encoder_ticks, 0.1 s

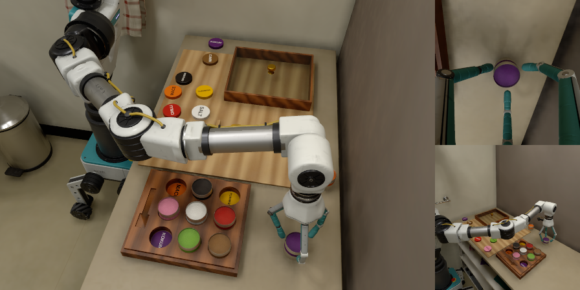R joints 114 48 -88 53 86 -95 26, 762 -550 50, 9 -5 -99, 93 -36 10, 64, tips 0 -38 200, 33 19 200, -33 19 200. Torso joints 168. Base. Camera 650 -950 870, -12 62 -78, 98 19 -1
3340,2589,1042,2647,3030,964,2340,64,0,-38,200,33,19,200,-33,19,200,168,0,0,2048

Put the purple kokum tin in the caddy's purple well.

3331,2595,1044,2658,3029,972,2345,54,0,-32,200,28,16,200,-29,17,200,168,0,0,2048
